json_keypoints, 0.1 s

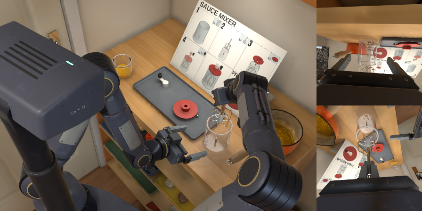R 548 -110 230, 39 39 -83, -71 71 0, 9. L 453 -67 84, 82 -43 -38, 46 89 0, 110. Base. Camera -186 -328 1065, 55 34 -76, 53 -85 0
{"right": {"points": [500.9, -156.8, 329.3, 558.4, -119.9, 229.6, 537.9, -99.3, 229.6]}, "left": {"points": [353.9, -15.5, 129.7, 482.4, -8.9, 84.3, 423.0, -124.1, 84.7]}, "base": [0.0, 0.0, 0.000]}

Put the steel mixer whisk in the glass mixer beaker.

{"right": {"points": [500.7, -157.3, 324.4, 557.2, -119.4, 224.7, 538.6, -100.7, 224.8]}, "left": {"points": [353.9, -15.5, 129.8, 482.3, -8.9, 84.3, 422.9, -124.2, 84.8]}, "base": [0.1, 0.1, -0.001]}
